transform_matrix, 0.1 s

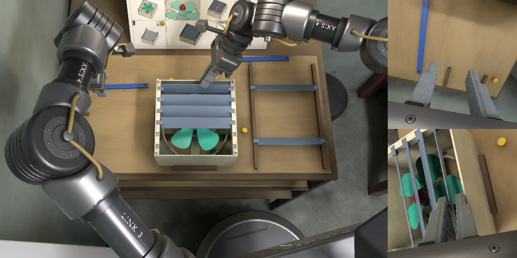R 573 113 147, -23 53 -82, 88 -24 -40, 11. L 605 368 197, 0 0 -100, -97 24 0, 37. Base. Camera 168 260 1045, 30 -9 -95, -25 -97 1
right matrix: 0.406 0.884 -0.233 0.573 0.815 -0.235 0.530 0.113 0.413 -0.405 -0.816 0.147; gripper: 0.011
left matrix: -0.238 -0.971 0.001 0.605 -0.971 0.238 0.004 0.368 -0.004 0.000 -1.000 0.197; gripper: 0.037
base: 0.000 0.000 0.000

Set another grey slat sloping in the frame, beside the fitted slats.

right matrix: 0.344 0.932 -0.110 0.580 0.831 -0.248 0.497 0.111 0.436 -0.263 -0.860 0.147; gripper: 0.012
